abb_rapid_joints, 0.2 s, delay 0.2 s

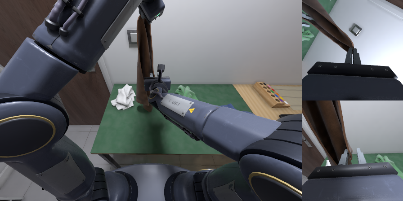R joints 92 -28 122 117 -116 28 133, 519 -21 1120, 97 6 -24, 6 -100 0, 25. L joints -60 27 -15 47 -50 80 162, 519 27 1376, 84 11 -53, 39 56 73, 3. Torso joints 451. Base. Head 0 49. Camera 50 0 1462, 66 0 -75, 0 -100 0
T_ROB_R: MoveAbsJ [91.7,-27.8,122.3,116.9,-116.2,27.7,132.9], vmax, fine, tool0;
T_ROB_R: g_MoveTo 25.5;
T_ROB_L: MoveAbsJ [-60.4,26.6,-14.9,46.7,-50.1,79.6,162.1], vmax, fine, tool0;
T_ROB_L: g_MoveTo 2.7;
Set_torso [450.8];
Set_base [0.0,0.0,0.0];
Set_head [0.0,48.8];

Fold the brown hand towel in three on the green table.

T_ROB_R: g_MoveTo 0.5;
T_ROB_L: MoveAbsJ [-60.5,26.6,-14.9,46.8,-50.2,79.5,162.3], vmax, fine, tool0;
T_ROB_L: g_MoveTo 1.5;
Set_base [0.1,0.0,0.0];
